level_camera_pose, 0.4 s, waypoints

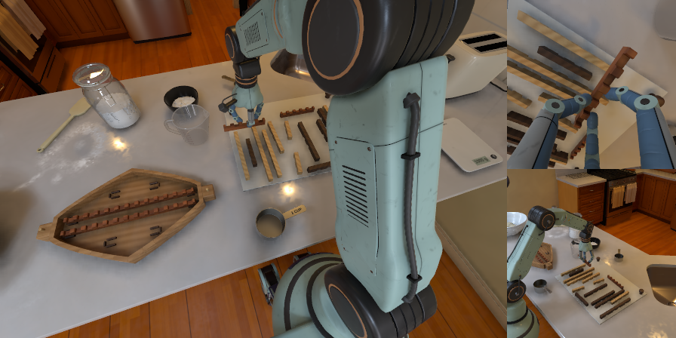R -16 496 484, 2 100 -2, -25 2 97, 29, tips 0 -8 146, 25 17 147, -25 16 147. Base. Camera 596, 0 86 52, 100 0 0
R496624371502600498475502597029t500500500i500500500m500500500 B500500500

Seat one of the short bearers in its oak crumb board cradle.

R478624340503599490475510596014t500504498i500497499m501497499
